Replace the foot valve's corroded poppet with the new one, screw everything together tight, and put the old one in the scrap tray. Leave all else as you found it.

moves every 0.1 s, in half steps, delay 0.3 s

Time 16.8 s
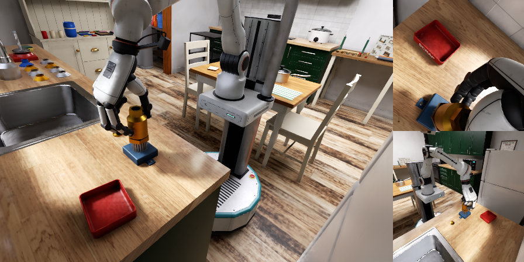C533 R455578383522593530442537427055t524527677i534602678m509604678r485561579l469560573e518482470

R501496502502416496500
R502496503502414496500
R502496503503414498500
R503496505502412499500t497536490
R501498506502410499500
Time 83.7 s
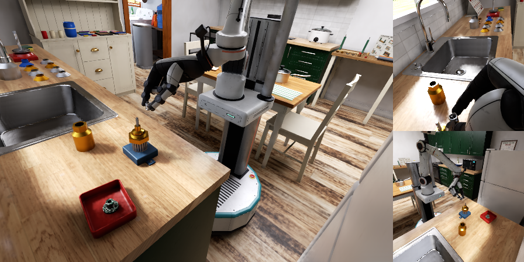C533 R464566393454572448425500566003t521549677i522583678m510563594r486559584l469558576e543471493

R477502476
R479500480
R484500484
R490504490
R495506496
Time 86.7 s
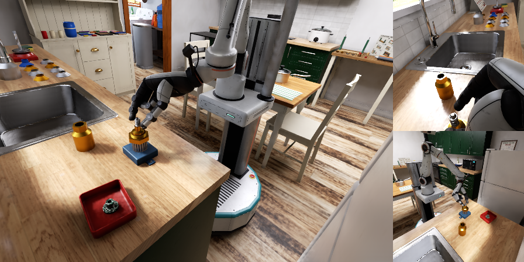C533 R457576385454572448425500566023t521536677i521597678m509564598r486558587l469557579e538474479

R521456529m500500502r500500503l500500502
R525460532m500499502
R525470532r500499502l501499501
R521480525m500499502l501499501
R510490513m500499502r500499502l501499501
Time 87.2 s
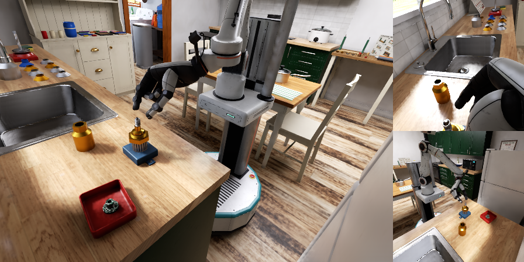C533 R461568390454572448425500566027t521534677i521600679m509564602r486558592l469557582e541472487

Rl501499501
hold
hold
hold
hold
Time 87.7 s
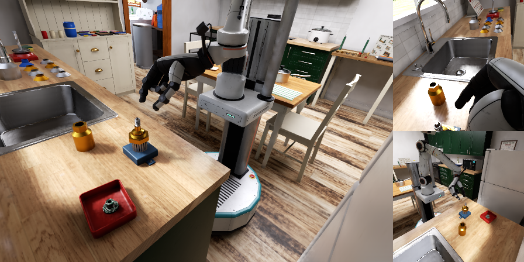C533 R465565394454572448425500566026t521534677i521600679m509562605r486557594l470556584e543471494

Rt500496501i501504501m499500504
Rt499483502i501515502m498503524
Rt500466501i503533501m497529556
Rt500460498i509540498m498561563
Rt501471497i510529497m501574544
Rt500483497i508515497m503557516
Rm503531501
Rt500497499m501512499
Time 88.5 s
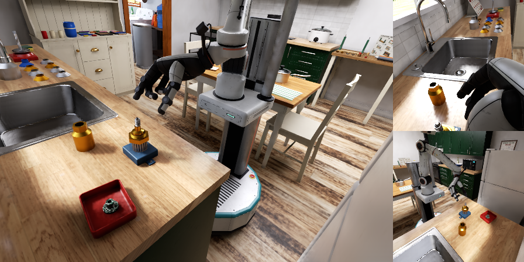C533 R465565394454572448425500566089t521502679i525634680m506589663r486557594l470555584e543471494

Rt500502501i501497501m500500499
R488496500510496494500t500508501i500491501m500491500
R475494496527492487500t500513501i500487501m500488500
R464494493537486481500t500513501i500489500m500488500
R458496492544482477500i500490499m500488500
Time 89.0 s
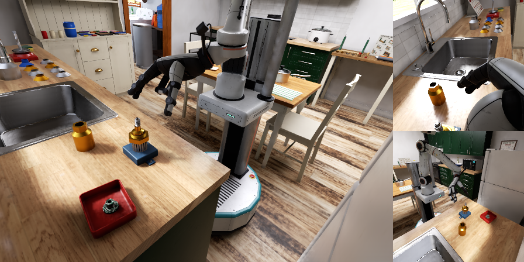C533 R465565394454572448425500566136t521485675i534648677m509648678r486557594l470555584e543471494

R454494492544478472500i500490499m500488500
R451494491542474469500i500489500m500488500
R450496494538470469500t500501498i500494500m500495500
R449496492535466468500t500508499i500494500m500495500
R450498494529464467500t500510499m500497500
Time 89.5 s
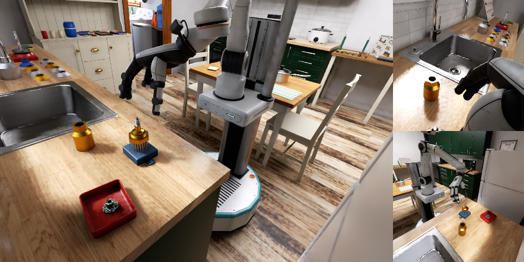C533 R456565393475593472416494554105t521502679i533628678m509628678r486557594l470555584e538472486

R448498493525460467500t500510500m500497500
R448500493522456466500t500502500i500497500m500497500r500500499
R450500494516452468500t500502500i500499500m500499500
R450500494511448466500t500502500i500499500m500499500
R451500496507444468500t500501500i500501500m500501500
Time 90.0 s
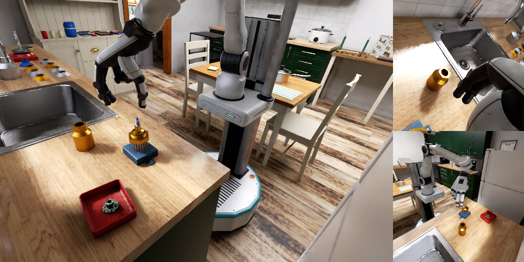C533 R446565392507600499404507528089t521510676i533619678m509620678r486557594l470555584e525479473

R451500496502440471500t500502500
R454500496496438472500
R452500497491434475500
R454502496485430481500
R457502497481426488500
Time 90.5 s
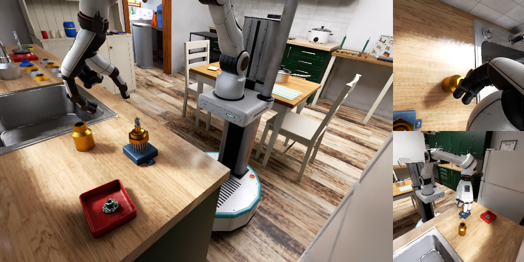C533 R432565390534591525410539479084t521513677i533618678m509619678r486557594l470555584e507491463

R456510500476424495500
R457530502471422503500
R460544502468426509500
R464548502469436511500
R472540504474450510500
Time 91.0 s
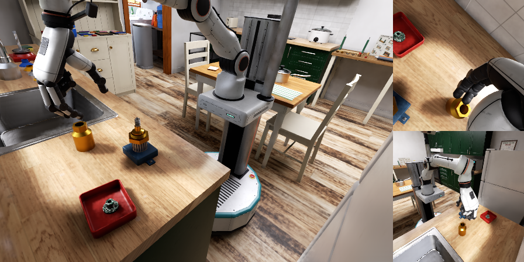C533 R419566390526590536451544425083t521514677i533618678m509619678r486557593l470555584e492504461

R480532505480462509500
R486520504487476505500
R497508502494490501500
R501502502498498501500
hold
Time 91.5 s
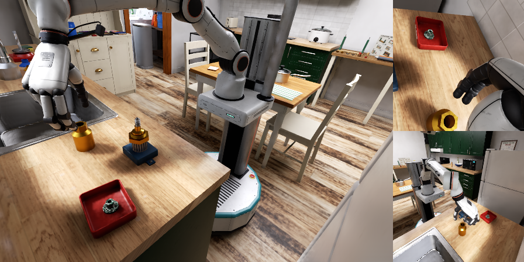C533 R408578389501598521499521402083t521514677i533618678m509619678r486557593l470555584e487505466

hold
hold
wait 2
R504498502
hold
hold
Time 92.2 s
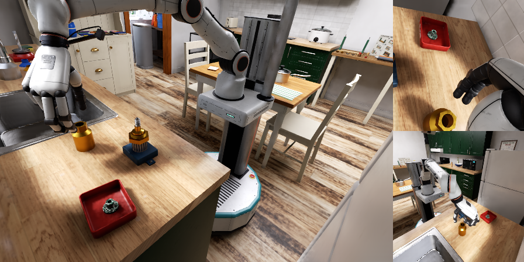C533 R407579389499598519503519402083t521514677i533618678m509619678r486557593l470555584e487505467

hold
R502518503t500502500i500498500m500498500
R502538503t500505500i500495500m500495500
R502552503t500505500
R502552503t500503500i500499500m500499500
R504546502t500509499i500496500m500496499r500501497l500501498
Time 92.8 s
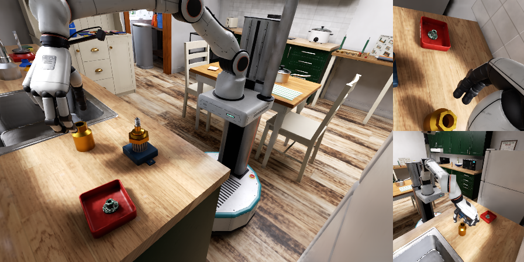C533 R408580389499598519503519402083t521514677i533618678m509619678r486557593l470555584e487505467

R501536502t500504500m500496500r500500501l500500501
R501528502t500504500i500495500m500495500r500500501l500500501
R502522503t500503500i500495500m500496500
R503510501t500503500m500495500
Rt500503500i500496500m500496500
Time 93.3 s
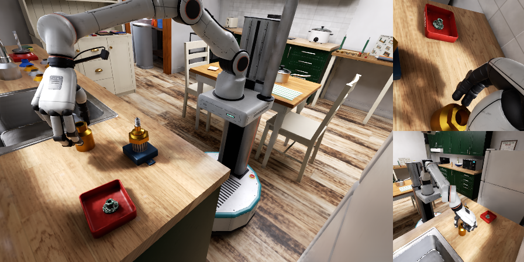C533 R408594389500598519503519402067t521524676i533611678m509612677r486557592l470556583e486507466

Rt500503500i500496500m500496500
Rt500499500i500496500m500496500
R501498502t500498500i500496500m500496500
Ri500496500m500496500
Ri500501500m500496500
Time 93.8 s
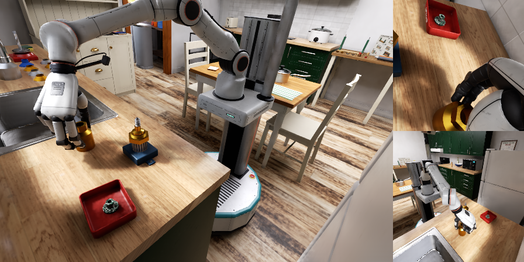C533 R408597389499598519503519402058t522526676i533605678m509605678r486557594l470555585e486507466

Rt500506500i500499500m500499500r500500499
Rt501514498i500495499m500496498r500500496l501501497
Rt501521496i499491498m500493497l501501496
R503494501i499491498m500491497r500500496
R503474501t501519497i499490499m500490498r500500496l501501496
R503450501500498500500i499489498r500500496
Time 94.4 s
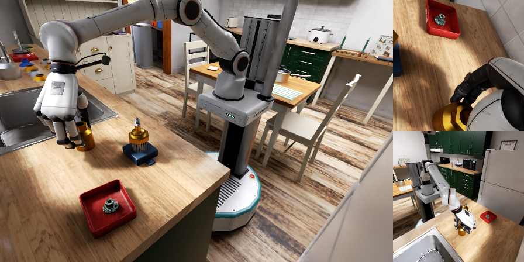C533 R408597389499598519503519402053t522527677i533602678m509601678r486557592l470556584e486507466

R504424500500496500500m500489497r500501496l501501497
R512412500500494500500r500501496l500501497
R520396498500488500500
R524384498500482500500r499501496l500501497
R531378498502478499500
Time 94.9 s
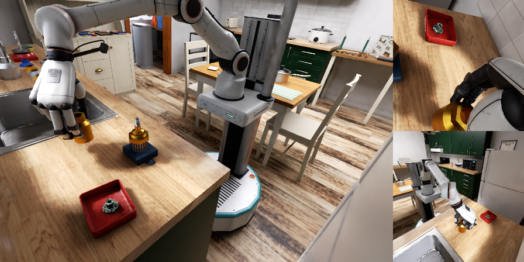C533 R408586389499598519505519402051t522528676i534601678m509601678r486558585l470558577e487505467

R544384496502472499500r499501497l500501497
R578424492502448499500
R613470488501424497500r500502499
R628494486501414497500
R628498486501412497500
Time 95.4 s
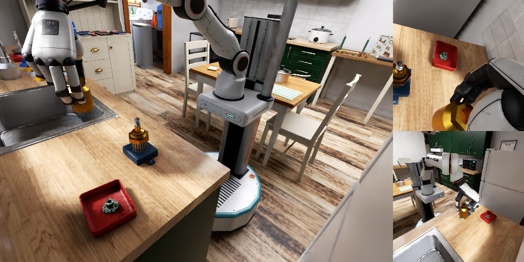C533 R417557388494598518527519406051t522528676i534601678m509600678r486559580l469559573e489503467

R616504489502420496500
R599510492502432496500
R573514495502450496500
R550516499502468496500
R526512501502484496500
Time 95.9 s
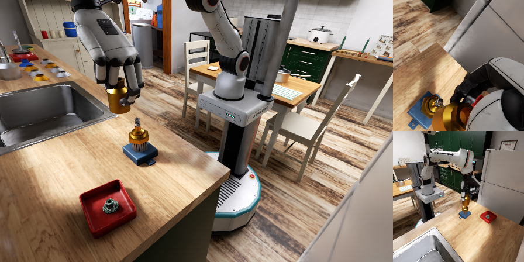C533 R445556384483598509581520445051t522528676i534601678m509600678r486560580l469559572e500496463

hold
hold
hold
hold
hold
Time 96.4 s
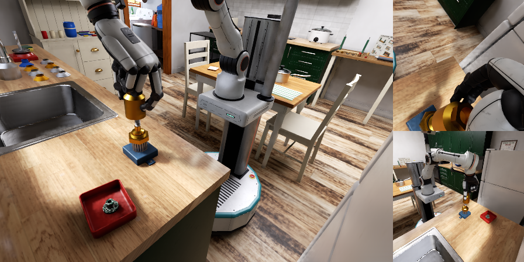C533 R456559383481598505593520470051t522528676i534601678m509600678r486560580l469559572e505494461

R502516503502500496500t501525495i498487497m499487496r500501499
R500536504504500495500t501526494m499486495
R499548503t502528494i498485497m500485495
R502544503
R502532503
R500518504
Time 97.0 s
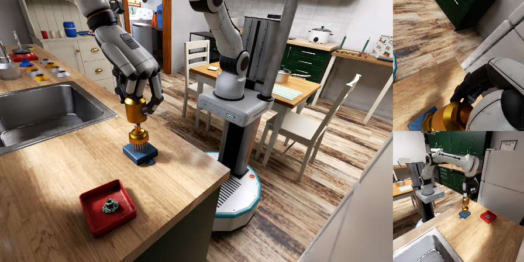C533 R456563383484598507594518470051t522529676i534601678m508600678r486561580l469559572e503496460

R501512502
R501510502
R501508502
R502508503
R502508503
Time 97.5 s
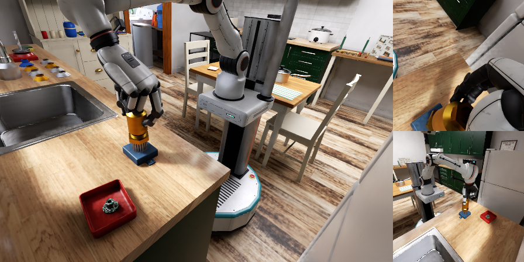C533 R456572383484598508594518470050t522529676i534600678m509600678r486561579l469559572e503497459

R501506502497502499500
R500506500500514500500
R500504500500532500500
R499504498500552500500
R499502498500560500500
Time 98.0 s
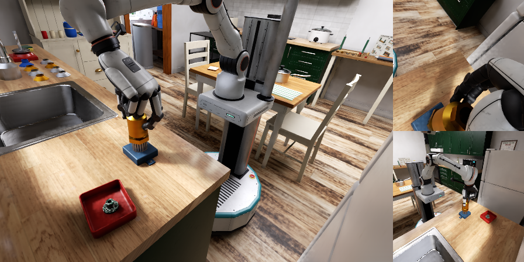C533 R456575383484598507593517469050t522528676i534600678m509599678r486561579l469559572e503496460

R500494500498540501500
R501486502498516501500
R501484502
hold
hold
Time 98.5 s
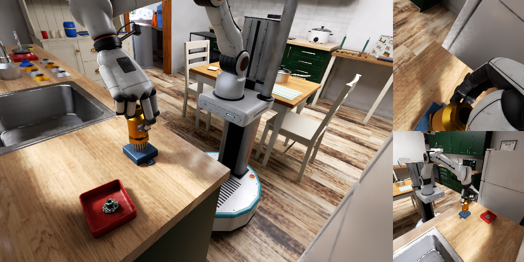C533 R456575383489598514575517436050t522528677i534600678m509599678r486561579l469559572e506491465

R500488500498538501500t501534491i498483495m499483494
R499490498501578502500t501536491i498482495m499482494
R497492499501590502500
R497492499499584503500t503536491
R497494499499580503500
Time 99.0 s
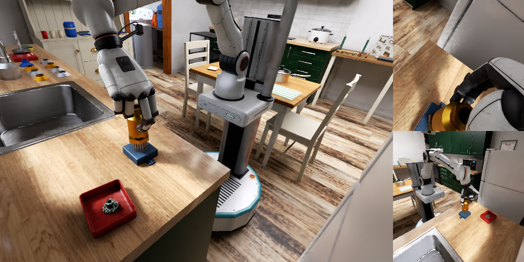C533 R456575383491599514566517427050t522528677i534600678m509600678r486561579l469559572e507489467

R497496499499574503500
R498496501502568503500
R498498501502558503500t502524495i498489497m500489496
R500498500501532502500t501506499i500497499m500497499
R501496502t500499500i500501500m500501500
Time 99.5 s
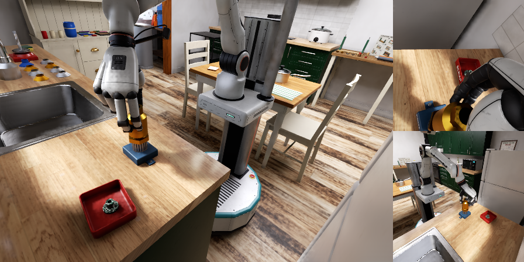C533 R456575383504598517495517402050t521528677i534599678m509599678r486561579l469559572e518480477

Rt500499500i500502500m500502500
R503498501504488502500t500499500i500503500m500502500
R504500500508462502500t500499500i500503500m500502500
R505502501511436503500t501496499i500507500m500507500r500499502l500499502
R505504501513424502500t501494499i499509500m500509500r500495505l501496504
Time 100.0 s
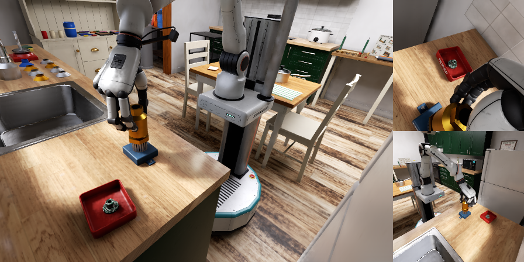C533 R456575383508599515469517407054t520525677i534600678m508601678r486561579l469559572e522477479

R506504503512418500500r500497508l500498506
R507504505510414501500t500500501r500499505l500499504
R508504507511408503500t500502501r500500503l500501505
R508506507512404505500t500505500i500498500m500498500r500500507l501499507
R507506508510398506500t500506500i500496501m500495500
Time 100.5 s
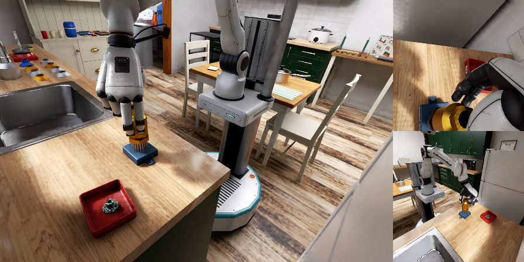C533 R456575383493597525523526406070t521519676i534610678m509610678r486557585l469556576e515483472

R508506509508400507500t500506500i500496501
R505504509506436506500i500495500m500495500
Rt500499500i500494500m500495500
R500500504503496498500i500494500m500495500
Rt500506499i500498499m500498499
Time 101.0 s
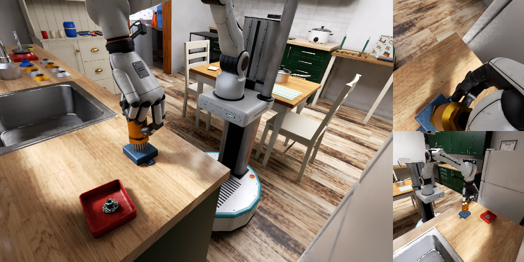C533 R456576383468594516582535455062t521524677i534608678m509608678r486557593l469556585e511490462

Rt501521497i499493498m500493498r500500497l501500497
R499498503500506500500t502533493i498487497m500488496r500500496
R500498500500536500500t503536491i498484497m500484495r500500496l501501496
R498500497501572502500t503536491i498483497m500482495r500500496l501501496
R497500495501590502500r500500496
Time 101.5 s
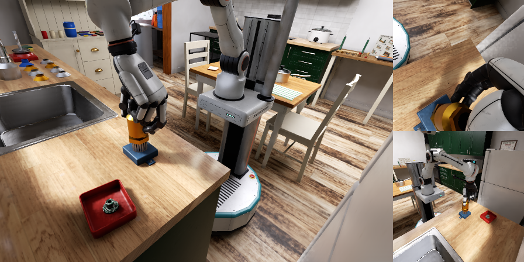C533 R457576384465593511589537472057t521526677i534604678m508604678r486557593l470556584e511491461

R495500496502592503500m500482494r500501496l500501497
R496500498502590503500r500501496l500501497
R495500499500590504500
R496498500502588503500r499501496l500501497
R496498500502588503500
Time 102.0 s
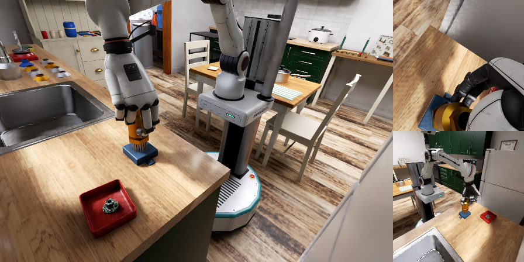C533 R456576383479593530556537426055t521527677i534603678m508604678r486557586l470557578e511489464

R496500500503584505500r499501497l500501497
R497500502505584504500
R495498503505582501500t505536491r500502498
R496498505504584500500
R496500505505584501500
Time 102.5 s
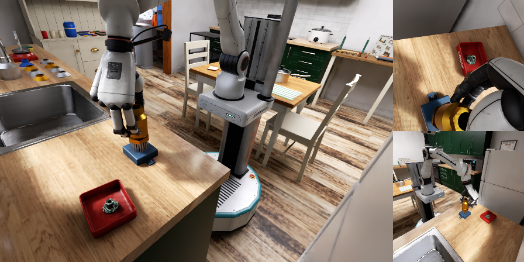C533 R456576383508593535482536409055t520527677i534602678m508604678r486559581l469559574e515484469

R499500505505584501500
R499498505504586500500
R500498507503586498500
R500500507505590497500
R501500506505594497500
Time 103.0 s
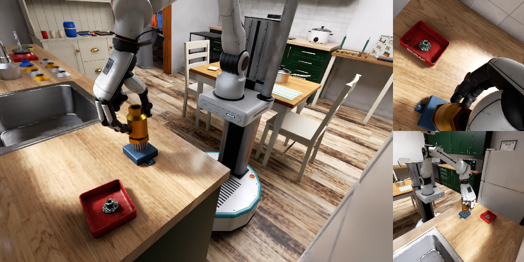C533 R455576383531593519422536449055t520527677i534602678m508603677r486560579l469559573e519481472

R502500508505598497500
R505500509502606496500
R507500508501612495500
R507500508501614495500t507536491i498484496m500482495r499501500
R510500506500616496500
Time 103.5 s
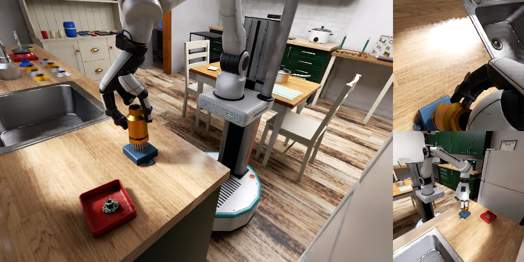C533 R455576384534593488411536527055t520527677i534602678m508604678r486560579l469559573e521481470

R509500504500616496500
R510500501498614497500
R509500499498612497500
R507500500496598498500t504523496i498488498m500488497
R503498501496554498500t500505499i500497499m500497499
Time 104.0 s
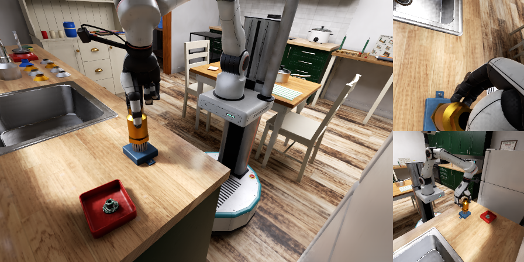C533 R455576385505593464483536592055t521528677i534603678m508604678r485561580l469559573e518486463

Rt499499500i500501500m500501500l500500501
R499496503495502499500t499499500i500501500m500502500l500500501
R498496504496486500500t500498500i500501500m500502500l501500500
R493498504497444499500t500498500i500502500m500502500l501500499
R489498502497404499500t500494500i500506500m500506500r500499502l501499502
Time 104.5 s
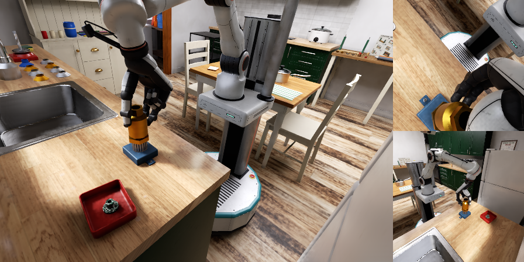C533 R456576384482593469544536582057t521527677i534605678m508605678r485561580l469559573e514490459

R488498500498386501500t500496500m501506500r500498506l500500504
R490500499500384500500r500498505l501497507
R494500497500384500500t501500500m501500500r500498509l501499504
R493498495498384501500i500499500l502497505
R494496494498384501500i500499500r500499507l501498504
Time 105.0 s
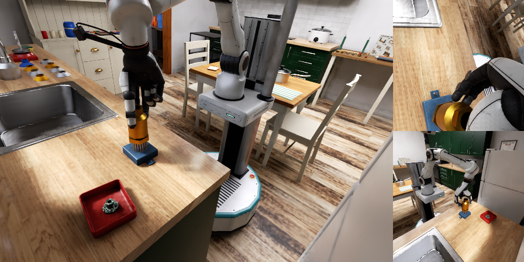C533 R455576384505592462490538592069t521521677i534611678m508612678r485559582l469559575e517487463

R496498493498390501500t500501500r500500503l501499504
R499500491497394502500r500500502
R502498492497402502500
R503496494497406502500l500500501
R503496494497410502500
